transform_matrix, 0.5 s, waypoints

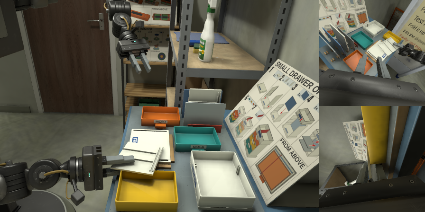R 626 -143 894, 91 40 -4, 1 -12 -99, 21. L 596 159 1065, 55 -60 -59, -74 -68 0, 29. Base. Camera 766 -617 1332, -12 88 -46, 99 16 4
right matrix: 0.406 0.006 0.914 0.626 -0.907 -0.116 0.404 -0.143 0.109 -0.993 -0.042 0.894; gripper: 0.021
left matrix: 0.399 -0.736 0.547 0.596 -0.431 -0.677 -0.596 0.159 0.809 0.002 -0.588 1.065; gripper: 0.029
base: 0.000 0.000 0.000

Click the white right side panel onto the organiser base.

right matrix: 0.406 0.006 0.914 0.626 -0.907 -0.117 0.404 -0.143 0.109 -0.993 -0.042 0.894; gripper: 0.000
left matrix: 0.399 -0.736 0.547 0.596 -0.431 -0.677 -0.596 0.159 0.809 0.002 -0.588 1.064
